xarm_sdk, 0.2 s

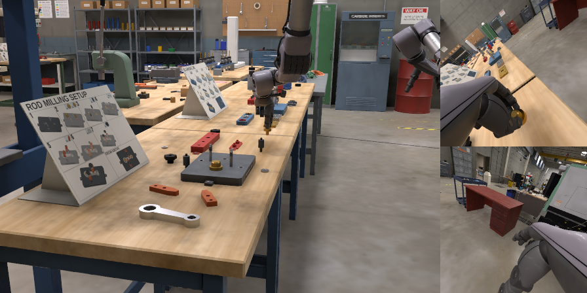R 420 -300 241, 34 -7 -94, -1 -100 7, 96, tips 15 -12 123, 26 105 124, 5 106 125, -16 106 122, -40 102 103. L 577 250 73, 4 1 -100, -97 24 -4, 11, tips 15 -34 124, 22 -60 125, 5 -59 125, -11 -40 60, -27 -37 55. Base. Camera -1193 472 440, 97 -1 -25, -1 -100 0
right.set_servo_cartesian([419.5, -299.7, 240.9, 176.0, -19.6, 0.5])
right.set_gripper_position(850)
right.move_thumb(15.1, -12.1, 123.1)
right.move_index(25.9, 105.5, 124.4)
right.move_middle(5.0, 106.4, 125.3)
right.move_ring(-16.1, 106.3, 121.7)
right.move_little(-39.7, 102.1, 103.2)
left.set_servo_cartesian([576.7, 249.9, 72.6, -177.6, 0.9, -103.9])
left.set_gripper_position(96)
left.move_thumb(14.9, -33.8, 123.8)
left.move_index(21.6, -60.1, 125.3)
left.move_middle(5.0, -59.0, 125.1)
left.move_ring(-11.4, -40.2, 60.3)
left.move_little(-27.1, -37.5, 55.4)
base.move(0.0, 0.0, 0.0)

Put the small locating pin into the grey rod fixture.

right.set_servo_cartesian([419.4, -299.7, 241.0, 176.0, -19.6, 0.5])
right.move_thumb(15.0, -12.0, 123.1)
right.move_index(25.9, 105.4, 124.4)
right.move_middle(5.0, 106.3, 125.3)
right.move_ring(-16.1, 106.2, 121.8)
right.move_little(-39.7, 102.0, 103.2)
left.set_servo_cartesian([544.3, 268.0, 92.3, -172.1, 1.9, -99.2])
left.set_gripper_position(0)
left.move_thumb(17.2, -52.5, 117.1)
left.move_index(20.6, -49.4, 121.7)
left.move_middle(5.0, -50.0, 121.1)
left.move_ring(-11.4, -40.7, 57.7)
left.move_little(-27.1, -38.0, 53.7)
base.move(-0.1, 0.0, 0.0)
